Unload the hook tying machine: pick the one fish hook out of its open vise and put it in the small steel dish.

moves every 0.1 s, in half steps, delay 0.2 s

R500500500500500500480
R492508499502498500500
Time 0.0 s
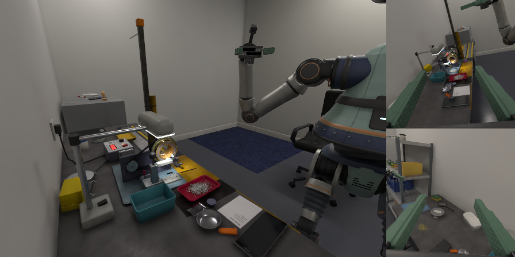C517 R548484394485507401401497515080e570549464 L604512303426507567567517572080e702544294

R482520501508498501500
R466538504514496503500
R448558504522492506500
R437572505528490506500
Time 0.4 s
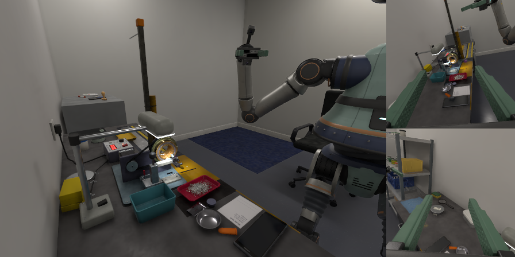C517 R543488394487512402401495512060e571549464 L604512303426507567567517572080e702544294

R435580507530490506500
R437582509532490506500
R441582510532492506500
R443580510532492506500
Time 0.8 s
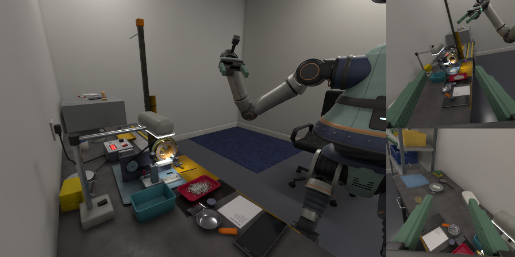C517 R528508396495536407401488501060e569545468 L604512303426507567567517572080e702544294

R443578510532490506500
R445576510532490506500
R449574508532490506500
R451572506532490506500
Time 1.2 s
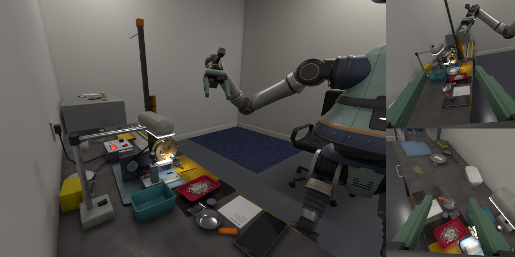C517 R517524398499555416401485491060e566538471 L604512303426507567567517572080e702544294

R451570506531490508500
R453566507531492508500e475464490
R455564507532492506500e471468480
R458560505532490506500e470474470
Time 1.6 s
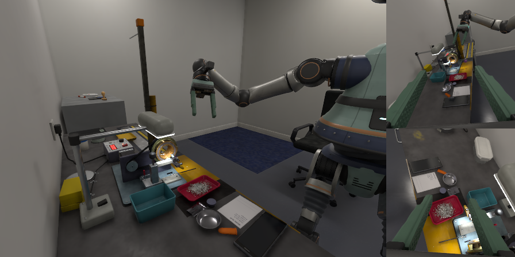C517 R505541400502576434404484478060e560529471 L604512303426507567567517572080e702544294

R458558503532490506500
R462556501532490506500
R462552499532490506500
R464546497532490506500
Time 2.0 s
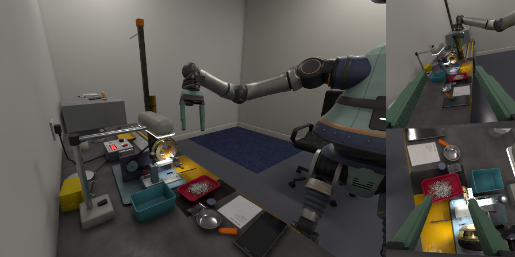C517 R497552400503588452406486468060e554524462 L604512303426507567567517572080e702544294

R466542496531490508500
R468536494531490508500
R470530494530490506500
R475522492530492506500
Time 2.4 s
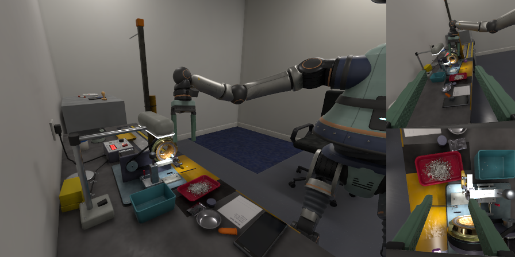C517 R489562400501597475410490457060e549522449 L604512303426507567567517572080e702544294

R478516492530492506500
R484510495524492506500
R492504497516494505500
R496502500508498503500
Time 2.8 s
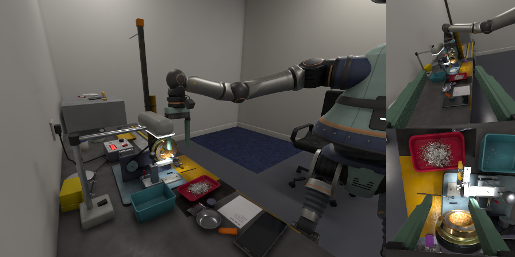C517 R485565398498600496413497450060e546519437 L604512303426507567567517572080e702544294

hold
R500500498500500500500
hold
hold
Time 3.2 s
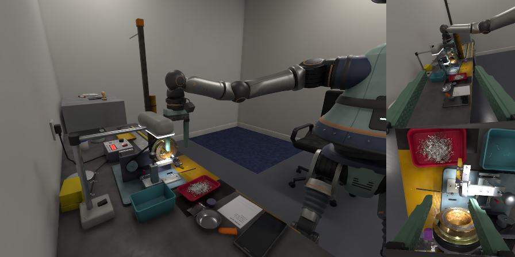C517 R484565398497600500414497449060e546519435 L604512303426507567567517572080e702544294

R500502498
R500504496
R500508494
R500512494
R500516496
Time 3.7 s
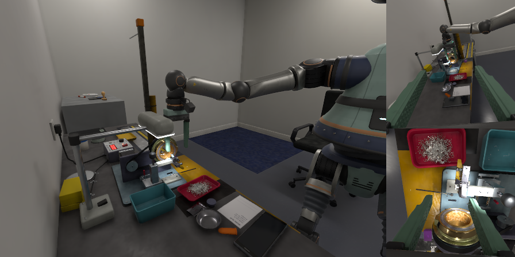C517 R484566398497600500414497449060e546519434 L604512303426507567567517572080e702544294

R502518500
R504516500
R502512502
R502508500
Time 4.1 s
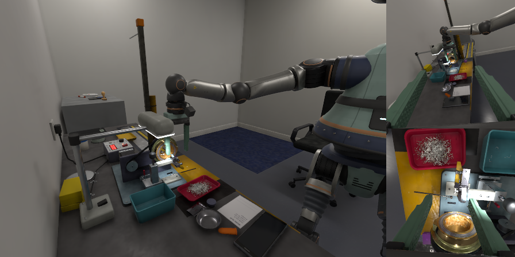C517 R485569397497600500414497449060e547520435 L604512303426507567567517572080e702544294

R502506500
R502506500
R500506500
R500506500
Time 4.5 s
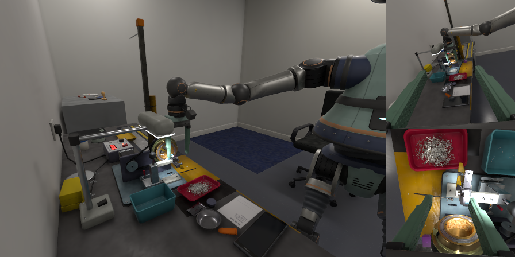C517 R485571397497600500414497449060e547521435 L604512303426507567567517572080e702544294

hold
hold
R500502500
R498500500
R494500498
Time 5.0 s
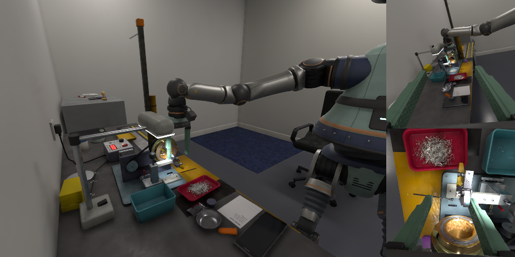C517 R485572397497600499414497449060e547522435 L604512303426507567567517572080e702544294

R492502497500500502500
R492502497
R492502499
R492502497
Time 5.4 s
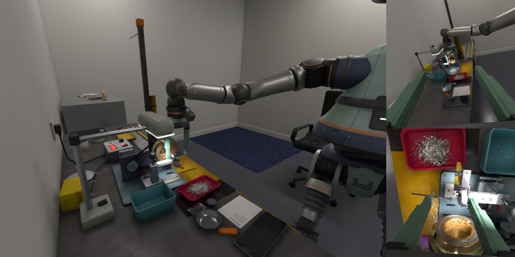C517 R484572397496600499414496449060e547521434 L604512303426507567567517572080e702544294

R492502497498500502500
R494502498
R496502500
R496498500500500502500
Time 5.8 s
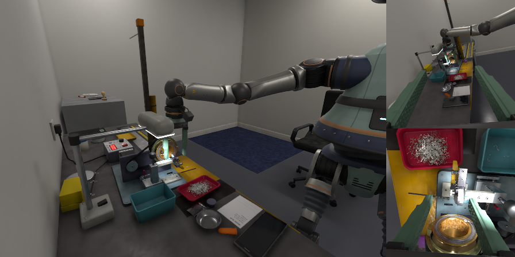C517 R482572396495600498414495449060e547520433 L604512303426507567567517572080e702544294

R498492500500498504500
R494486502495496508500
R490484503493494512460
R486486505493494512460
